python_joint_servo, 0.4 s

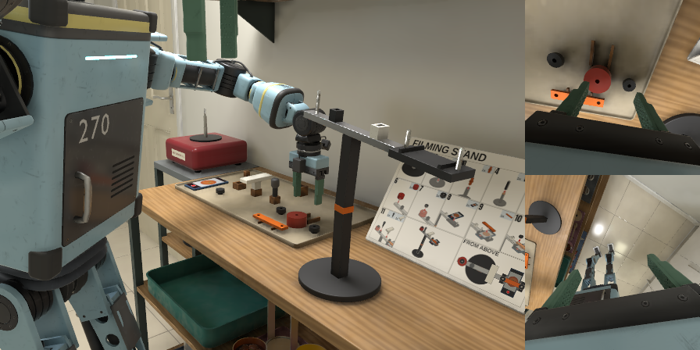R joints 122 44 -74 104 -64 115 -111, 373 -216 495, 0 0 -100, 0 -100 0, 110. L joints 82 69 -93 98 80 -72 81, 413 433 98, -1 1 -100, 77 -64 -1, 75. Torso joints 511. Base. Camera 556 -756 498, -21 94 -27, 97 22 0
right.servo_j([2.125, 0.761, -1.294, 1.817, -1.124, 2.007, -1.945])
right.gripper.move(0.110)
left.servo_j([1.423, 1.208, -1.622, 1.713, 1.400, -1.264, 1.410])
left.gripper.move(0.075)
torso.move(0.511)
base.move(0.000, 0.000, 0.000)

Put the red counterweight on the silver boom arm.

right.servo_j([2.125, 0.761, -1.294, 1.816, -1.125, 2.008, -1.947])
left.servo_j([1.346, 1.272, -1.644, 1.757, 1.360, -1.163, 1.418])
